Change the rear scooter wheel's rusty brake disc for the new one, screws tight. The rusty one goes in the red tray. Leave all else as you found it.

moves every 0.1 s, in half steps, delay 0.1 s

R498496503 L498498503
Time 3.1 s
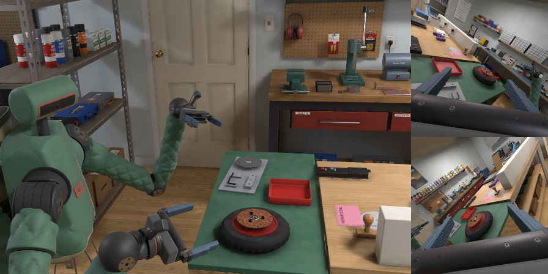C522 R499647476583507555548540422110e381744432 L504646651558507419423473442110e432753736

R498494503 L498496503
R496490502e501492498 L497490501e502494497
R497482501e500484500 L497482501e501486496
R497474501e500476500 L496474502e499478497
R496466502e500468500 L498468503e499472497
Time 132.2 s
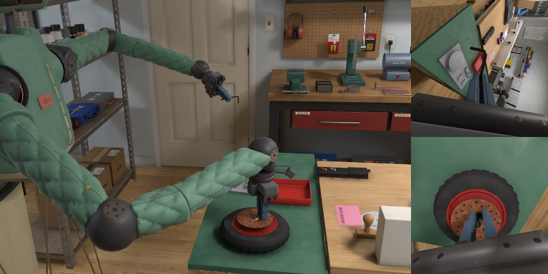C522 R543684543500600499523499403014e446635461 L526641714558548434525413458004e378581792

R497498498501610498500
R497498498500610500500e500538529
R498498499500610500500
R498500499500612500500
R498496499500612500500
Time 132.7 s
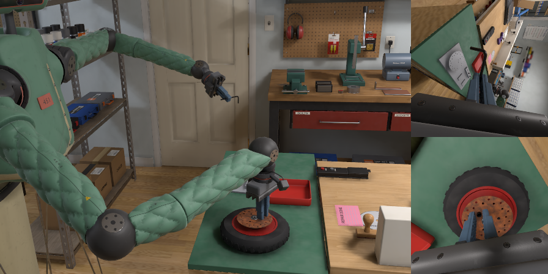C522 R543684543500600500427500431014e443644465 L526641714558548434525413458004e378581792

R497498498500610500500
R498498499500610500500
R498498499500610500500e497542541
R497498498500604500500
R496498499500562500500
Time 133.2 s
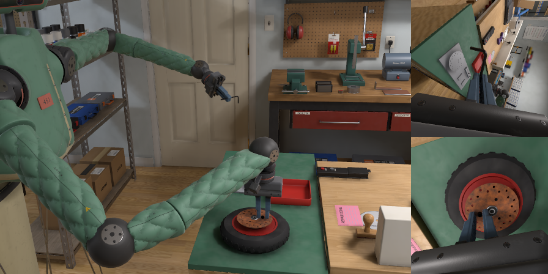C522 R543684543500600500404500529014e441654471 L526640714558548434525413458004e378581792

R498496499498522499500
R499496497
R497498498500500500485
R497498498
hold
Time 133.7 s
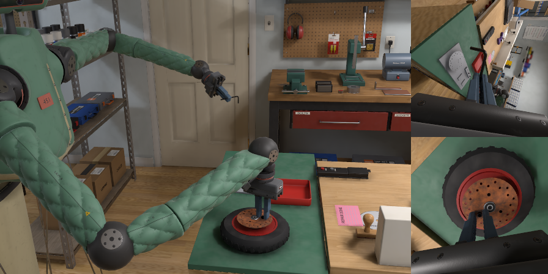C522 R543684543500600500417500555008e440657473 L526641714558548434525413458004e378581792

hold
R498496499500492500500
R498496499500452500500
R498496499501412498500
R498496499501394498500
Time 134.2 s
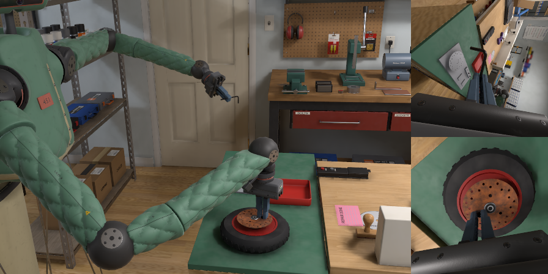C522 R543684543500600500406500533008e441654470 L526640714558548434525413458004e378581792

R498496499500390500500
R498496499498390499500 L485494504
R498496499498390499500
R498496499500390500500
R497496498500390500500e515472496
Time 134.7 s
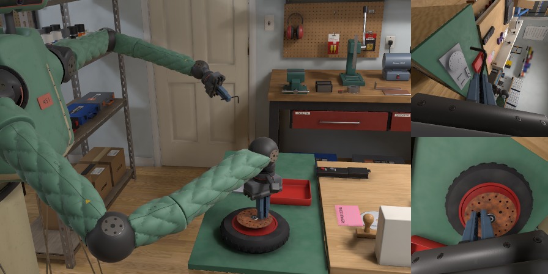C522 R543684543500600500418500443008e443645465 L526641714558548434525413458004e378582792

R497496498500392500500
R497496498500392500500
R497496498500390500500
R497496498500388500500
R497496498500388500500
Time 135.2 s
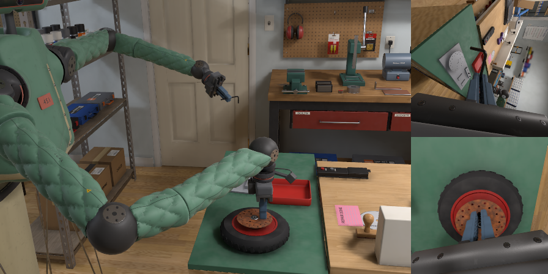C522 R543684543500600500507500400008e445636461 L527641714558548434525413458004e378581792

R497496498500390500500
R497496498499390502500
R497496498497390501500
R497496498500390500500
R497496498500390500500
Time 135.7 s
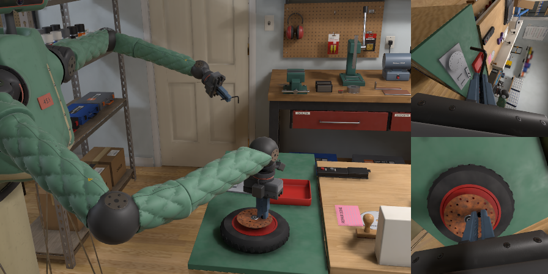C522 R543684543500600499594499466008e448626458 L527641714558548434525413458004e378581792

R497496498500390500500
R497496498500390500500
R498496496500388500500
R498496496499390502500
R499496497497388501500
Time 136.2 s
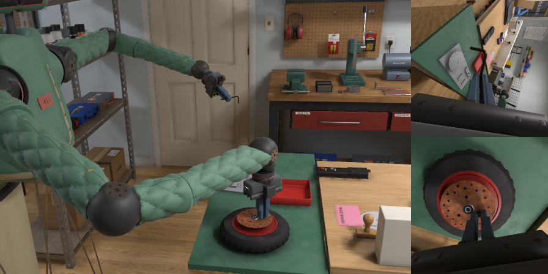C522 R543684543501600500583499555008e449621456 L527641714558548434525413458004e378581792

R498496499498388499500
R498496499500390500500
R498496499500388500500
R498496499500388500500
R498496499500396500500
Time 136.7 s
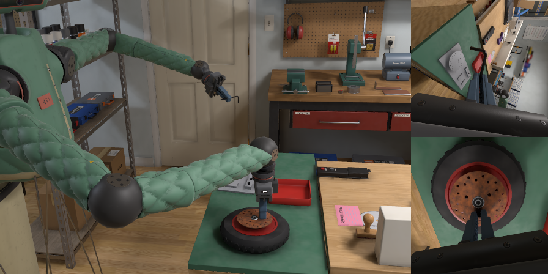C522 R543684543500600500483500598008e450615456 L526641714558548434525413458004e378581792

R498496499500438500500
R498496499500478500500
hold
hold
R498496499500500500510
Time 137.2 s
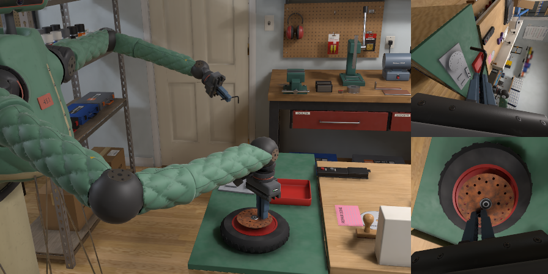C522 R543684543500600500446500584008e451613456 L527641714558548434525413458004e378581792

R498496499500500500507
hold
hold
R497498498501508498500
R497498498501548498500
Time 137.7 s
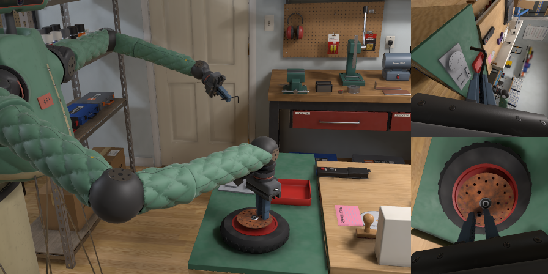C522 R543684543500600500447500585018e451613456 L527641714558548434525413458004e378581792

R498498496500588500500
R497498498500606500500
R498498499500612500500e503528517
R498498499501610498500
R498498499501612498500
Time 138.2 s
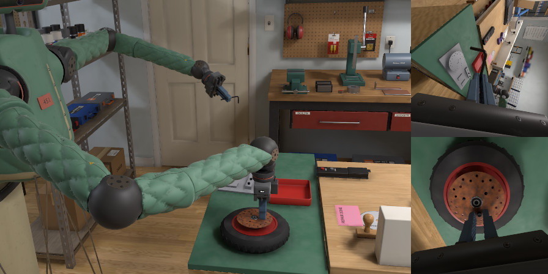C522 R543684543501600500539500592015e450619456 L527641714558548434525413458004e378581792

R497496498500610500500
R497498498500612500500
R498498499500610500500
R498498499501610498500
R497498498501610498500
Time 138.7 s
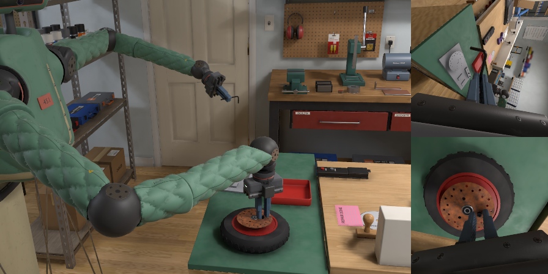C522 R543684543500600499598500522015e449623457 L527641714558548434525413458004e378581792

R497496498500610500500
R497498498500612500500
R498498499501610498500e500534522
R498498499501610498500
R497498498500610500500
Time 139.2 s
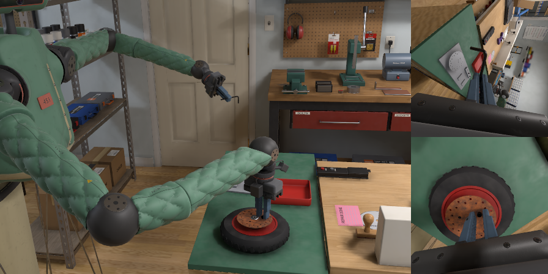C522 R543684543500600500559500420015e446632459 L527641714558548434525413458004e378581792

R497496498500608500500
R498496499500610500500
R498498499500610500500
R498498499500612500500
R497498498500610500500
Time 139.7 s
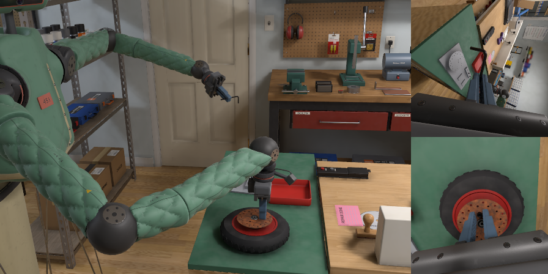C522 R543684543500600500471500404015e445637462 L526641714558548434525413458004e378582792

R497498498498610499500e498538528
R498498499499610497500
R498498499500610500500
R498496499500612500500
R498498499500608500500
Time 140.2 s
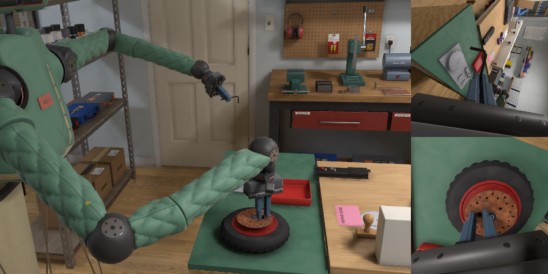C522 R543684543500600500401500487015e442649468 L526641714558548434525413458004e378581792

R497498498501612498500
R497498498501602498500
R498498499500562500500
R498498499500522500500
hold
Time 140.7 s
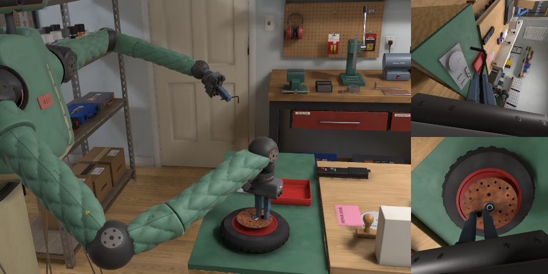C522 R543684543500600500416500554015e440656472 L526641714558548434525413458004e378581792

R497498498500500500485
hold
hold
hold
R497496498500492500500
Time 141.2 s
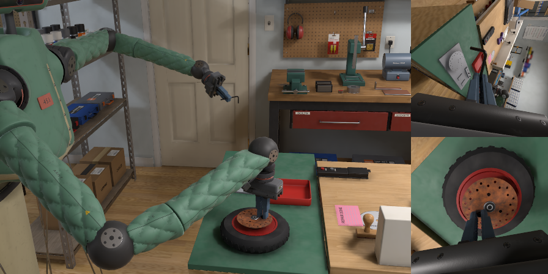C522 R543684543500600500416500555009e440656472 L526641714558548434525413458004e378581792

R497496498500452500500e512486503
R497496498500412500500
R497496498500394500500
R497496498498388499500
R497496498498390499500
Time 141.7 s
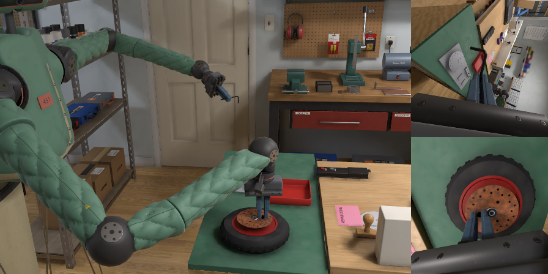C522 R543684543500600500400500491008e441651469 L526641714558548434525413458004e378581792

R498496499500392500500
R498496499499388502500
R497496498500388500500
R497496498500388500500
R498496499498390499500
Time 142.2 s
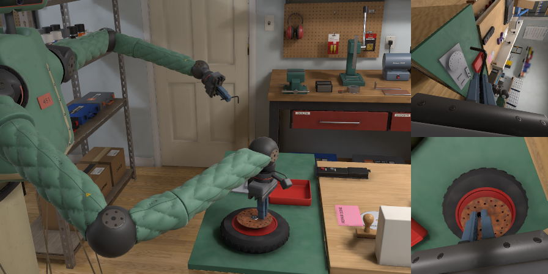C522 R543684543500600500456500410008e444640463 L526641714558548434525413458004e378582792

R498496499500390500500
R498496499500390500500
R498496499500390500500e513478502
R498496499500388500500
R498496499500388500500
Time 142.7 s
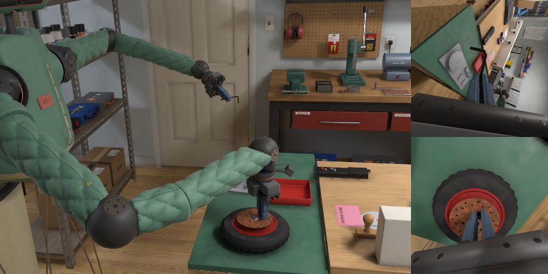C522 R543684543500600500556500417008e446632460 L526641714558548434525413458004e378581792

R498496499500388500500
R498496499500388500500
R497496498500390500500
R497496498500388500500
R497496498500388500500
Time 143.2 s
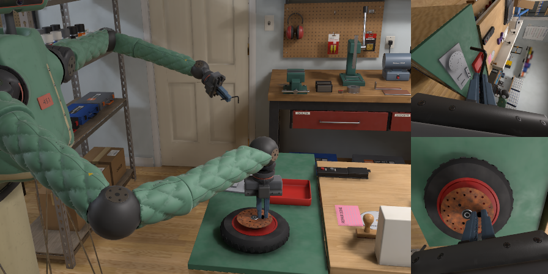C522 R543684543500600499600500507008e448625458 L527641714558548434525413458004e378581792

R498496499500390500500
R498496499500390500500
R498496499500392500500
R497496498500390500500
R497496498500388500500
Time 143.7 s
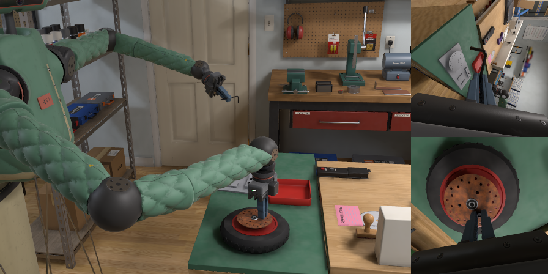C522 R543684543501600500544500590008e450619456 L526641714558548434525413458004e378581792

R497496498499388502500
R497496498499392502500
R498496499500398500500
R498496499500434500500
hold
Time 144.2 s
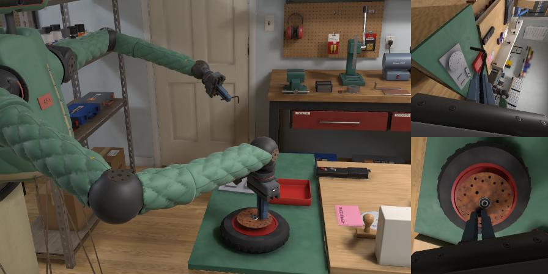C522 R543684543500600500450500587008e451614456 L527641714558548434525413458004e378581792

hold
hold
R497496498501500498510
R497496498501500498506
hold
hold
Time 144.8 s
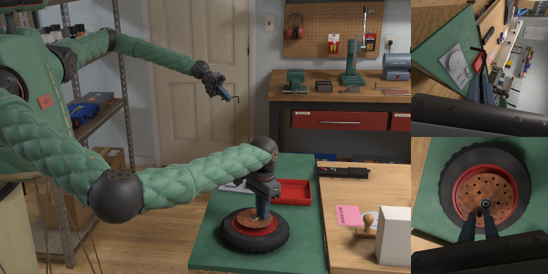C522 R543684543500600500447500585018e451613455 L527641714558548434525413458004e378581792

R498498499500524500500
R498498499500566500500
R498498499500594500500
R498498496500604500500
R497498498500606500500
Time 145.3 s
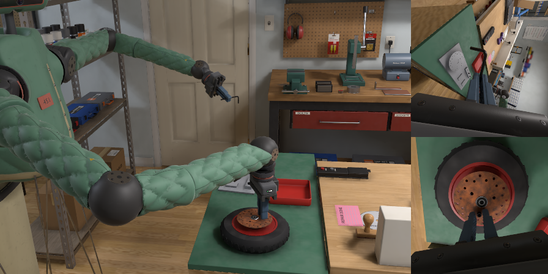C522 R543684543500600500497500600014e450616456 L527641714558548434525413458004e378581792

R497498498500604500500
R498496499501606498500
R498496499501606498500e504532519
R496498499500604500500
R497498498500604500500
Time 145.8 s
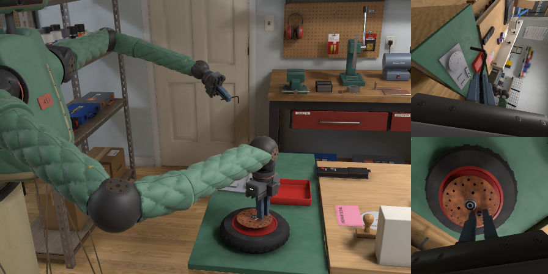C522 R543684543500600500576500565014e449621457 L527641714558548434525413458004e378581792

R498498499501604498500
R498498499501606498500
R498496496500604500500
R497498498500604500500
R498498499500604500500
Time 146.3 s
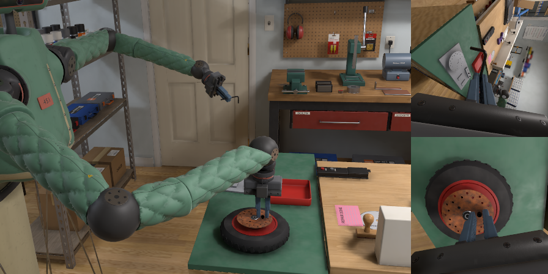C522 R543684543500600500596500472014e448627458 L527641714558548434525413458004e378581792

R498498499500608500500
R497498498501606498500
R497496498501604498500
R497498498500604500500
R498498499500604500500
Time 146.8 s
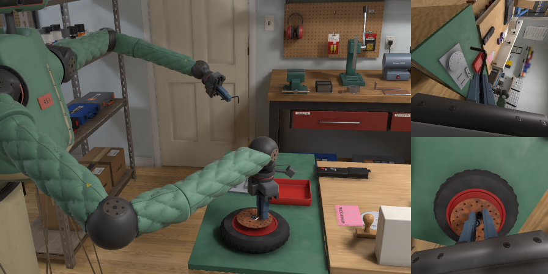C522 R543684543500600500519500402014e446635460 L527641714558548434525413458004e378581792

R498498499500604500500
R498498499500606500500
R498498499500606500500e500538529
R497498498500606500500
R497498498500604500500
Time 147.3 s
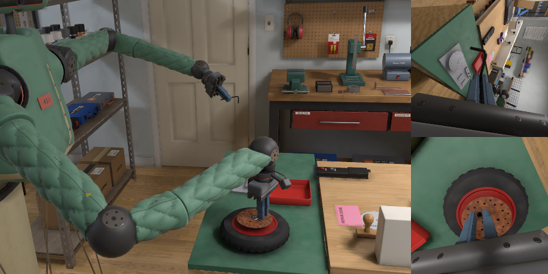C522 R543684543500600500434500425014e444642463 L527641714558548434525413458004e378581792

R498496499498604499500
R498498499500582500500
R498496499500540500500
R497498498
hold
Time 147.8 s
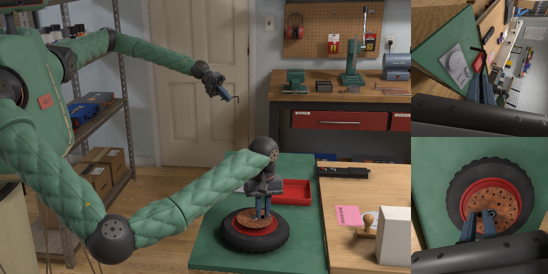C522 R543684543500600500400500491014e442649467 L526641714558548434525413458004e378581792

R497498498500500500485
hold
hold
hold
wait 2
R498496499501476498500
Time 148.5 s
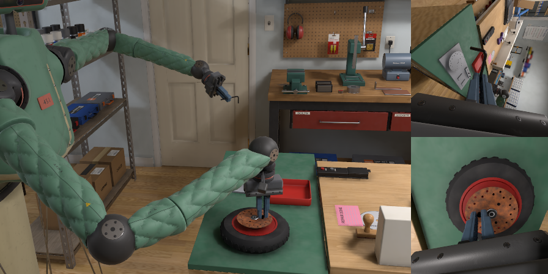C522 R543684543500600500400500491009e442648467 L527641714558548434525413458004e378581792

R498496499500434500500
R498496499500404500500
R498496499500396500500
R498496499500394500500
R498496499500396500500
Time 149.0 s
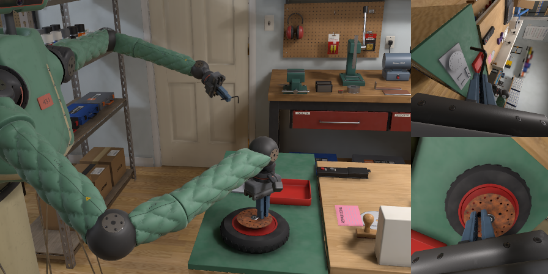C522 R543684543500600500425500434009e444642464 L526641714558548434525413458004e378581792

R498496499500398500500
R497496498500396500500
R497496498500396500500
R497496498500396500500
R498496499500396500500
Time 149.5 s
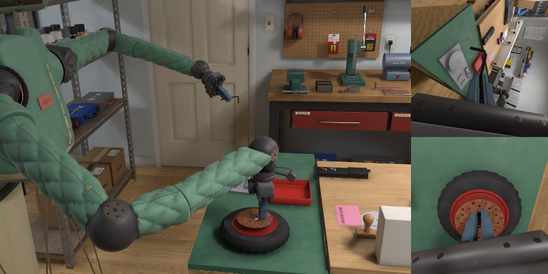C522 R543684543500600500524500403009e446632460 L527641714558548434525413458004e378581792

R498496499500396500500
R497496498500396500500
R497496498500394500500e512486508
R497496498500394500500
R497496498500396500500
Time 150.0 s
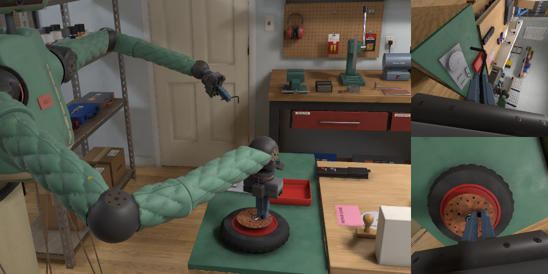C522 R543684543500600500591500458009e448627458 L527641714558548434525413458004e378581792

R497496498500392500500
R497496498500396500500
R498496499500394500500
R498496499500394500500
R498496499500396500500
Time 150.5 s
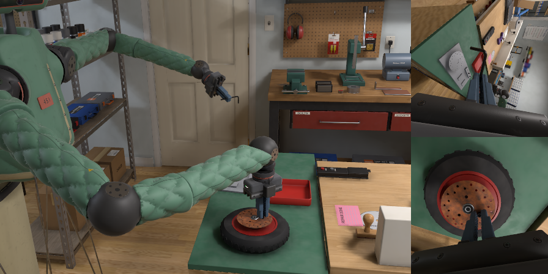C522 R543684543500600500584500554009e449621457 L527641714558548434525413458004e378581792

R499496497500396500500
R499494497500396500500
R497494498498394499500
R497494498498394499500
R498496499500396500500
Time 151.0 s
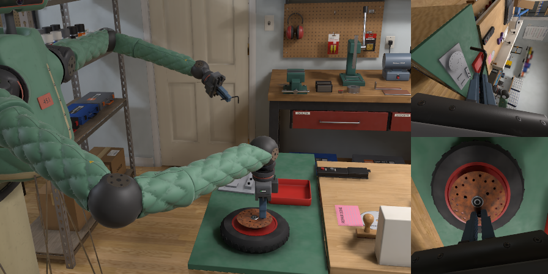C522 R543683543501600500501500600009e450616456 L527641714558548434525413458004e378581792

R498496499500416500500
R498496499500458500500
hold
hold
hold
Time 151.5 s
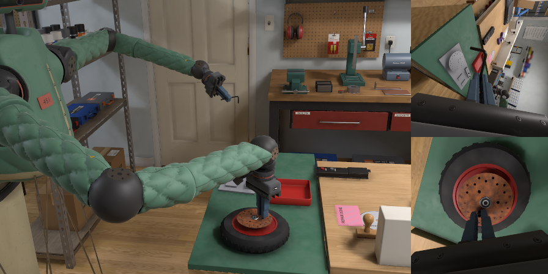C522 R543683543501600500446501584009e451613456 L527641714558548434525413458004e378581792

R497490498
R497482498
R498472496
R497466501500504500500
R497462522500516500500
R500460548500530500500
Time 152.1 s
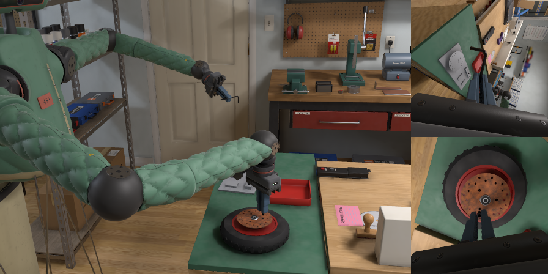C522 R543677543501600500449501586009e452610456 L527641714558548434525413458004e378581792

R500468572500536500500
R501476592500538500500
R499484600500538500500
R499488600501538498500
R500494601501540498500
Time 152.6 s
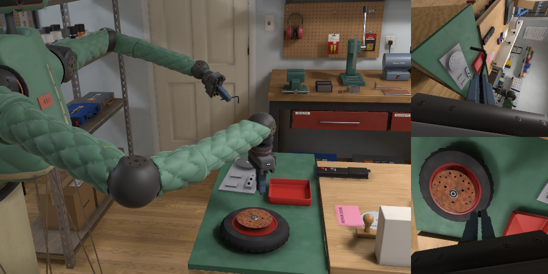C522 R543671563500600499477501597009e460610467 L527641714558548434525413458004e378582792

R500496601503540499500
R500500598501536498500
R499504603500538500500
R499506603500538500500
R499508603501538498500
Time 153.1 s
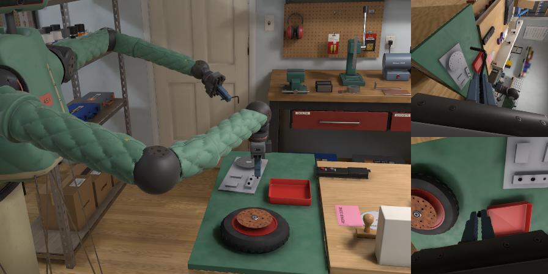C522 R544672594500600499518501598009e471614493 L527641714558548434525413458004e378581792

R500512601501538498500e525526603
R501516597501538498500e520528604
R500522598501540498500
R499528595501538498500
R500536584501536498500
